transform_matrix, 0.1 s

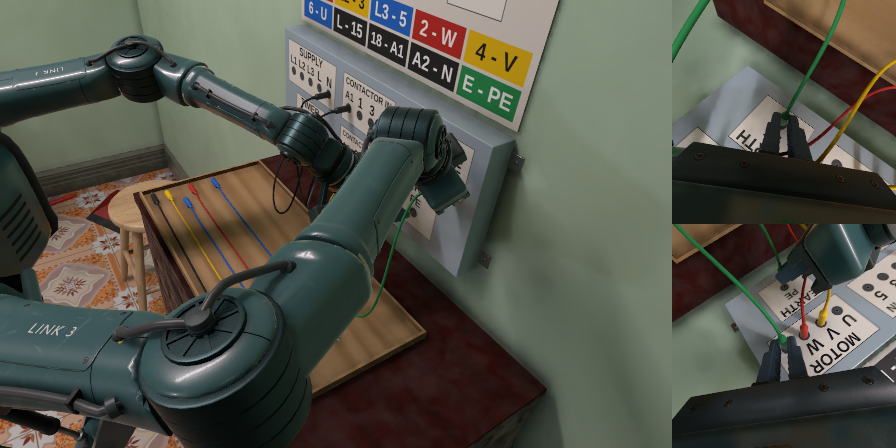R 641 -243 1100, 68 33 -66, 0 90 44, 11. L 639 -164 995, 67 -34 -66, 1 89 -45, 11. Base. Camera 190 -631 1465, 45 64 -62, 84 -54 5
right matrix: -0.737 0.001 0.676 0.641 0.301 0.896 0.326 -0.243 -0.605 0.444 -0.661 1.100; gripper: 0.011
left matrix: -0.743 0.008 0.670 0.639 -0.295 0.894 -0.338 -0.164 -0.601 -0.449 -0.661 0.995; gripper: 0.011
base: 0.000 0.000 0.000

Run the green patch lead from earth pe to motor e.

right matrix: -0.737 0.001 0.676 0.646 0.301 0.896 0.326 -0.243 -0.606 0.444 -0.660 1.100; gripper: 0.000
left matrix: -0.739 0.013 0.674 0.645 -0.296 0.892 -0.341 -0.164 -0.605 -0.452 -0.655 0.995; gripper: 0.000
